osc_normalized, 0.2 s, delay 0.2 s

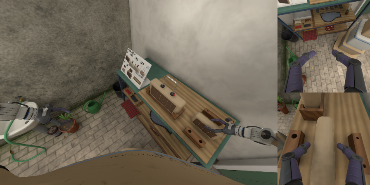R 344 -518 900, 52 43 -74, 64 -77 0, 75, tips 0 -46 146, 0 46 147. L 312 452 1036, 29 -49 -82, -87 -50 -1, 45, tips 0 31 146, 0 -31 146. Base. Head 2 52. Camera 88 2 1587, 61 2 -79, 3 -100 0

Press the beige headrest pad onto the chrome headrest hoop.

[0.000, 0.002, -0.005, 0.000, 0.000, 0.000, -0.19, 0.000, 0.000, 0.000, 0.000, 0.000, 0.000, 0.000, 0.000, 0.000, 0.000, 0.000, 0.000, 0.27, 0.000, 0.000, 0.000, 0.000, 0.000, 0.000, 0.000, 0.000, 0.000, 0.000, 0.000]
